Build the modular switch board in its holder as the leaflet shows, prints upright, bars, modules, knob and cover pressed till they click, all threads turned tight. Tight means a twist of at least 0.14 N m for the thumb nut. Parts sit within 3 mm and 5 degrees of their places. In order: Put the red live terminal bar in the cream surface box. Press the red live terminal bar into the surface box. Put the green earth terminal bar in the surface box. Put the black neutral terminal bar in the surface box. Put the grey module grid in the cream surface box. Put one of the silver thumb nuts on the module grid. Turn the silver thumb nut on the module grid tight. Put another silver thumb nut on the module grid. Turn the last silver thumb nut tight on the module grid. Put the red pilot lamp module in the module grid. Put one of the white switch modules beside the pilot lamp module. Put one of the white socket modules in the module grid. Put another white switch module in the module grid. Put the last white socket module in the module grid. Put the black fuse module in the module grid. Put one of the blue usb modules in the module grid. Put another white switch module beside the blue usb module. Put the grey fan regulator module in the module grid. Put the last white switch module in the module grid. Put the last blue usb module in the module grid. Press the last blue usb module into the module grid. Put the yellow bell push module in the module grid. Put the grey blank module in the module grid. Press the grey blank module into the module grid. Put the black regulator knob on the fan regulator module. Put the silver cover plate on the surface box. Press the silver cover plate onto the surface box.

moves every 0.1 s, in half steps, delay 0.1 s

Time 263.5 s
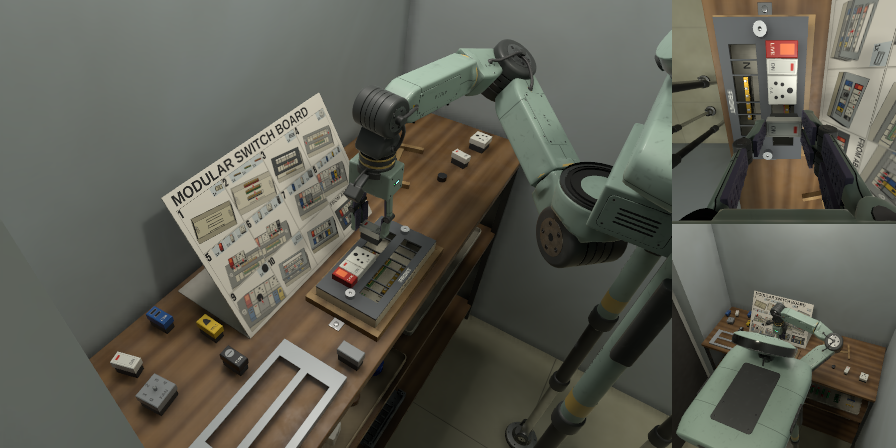C543 R520662421500600500418500557044e586611482

hold
R500502500
hold
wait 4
R499510498
R499520498
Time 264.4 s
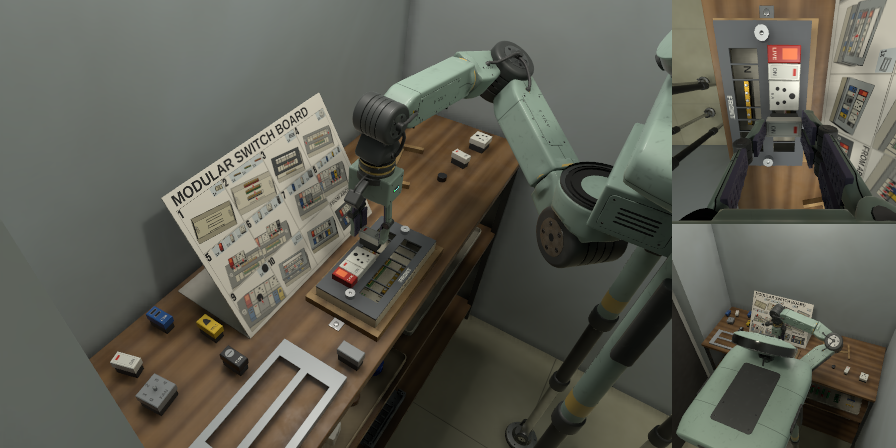C543 R520663421500600500418500557044e586611482

R499524498
R499522498
R500520500
R500518500
R500518500
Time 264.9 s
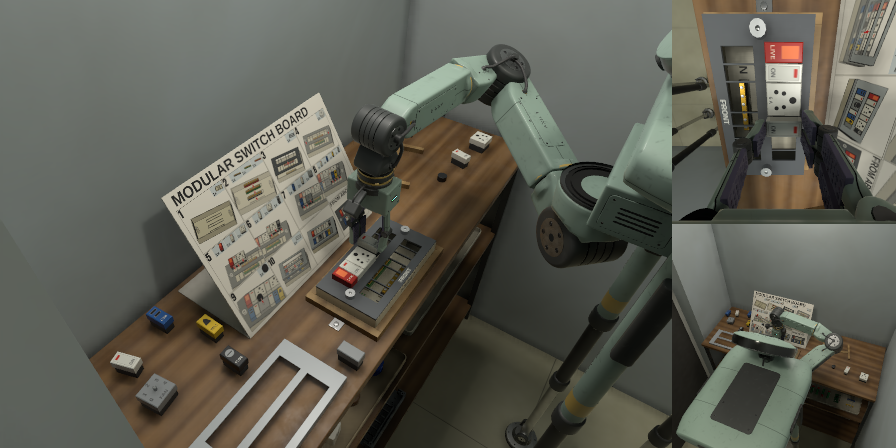C543 R520669420500600500418500557044e585614483

R500516500
R500512500
hold
hold
R497508500
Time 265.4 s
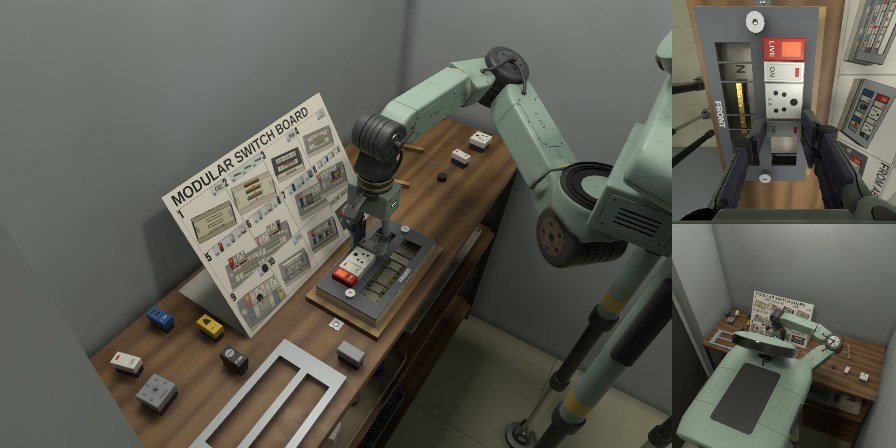C543 R520671421500600500418500557044e585615483

R497516500
R500522500
R500524500
R500518500
hold
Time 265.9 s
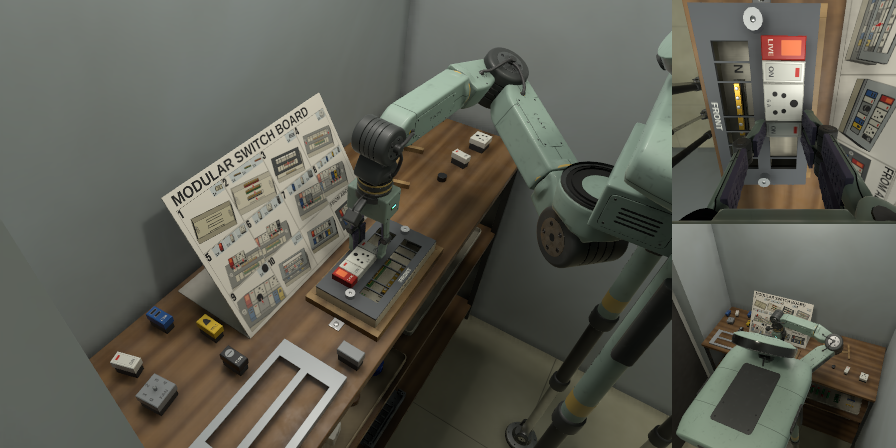C543 R520673421500600500418500557044e585615483

hold
R500510500500500500510
R502504499500500500507
R502498499
R500488500
R500478503
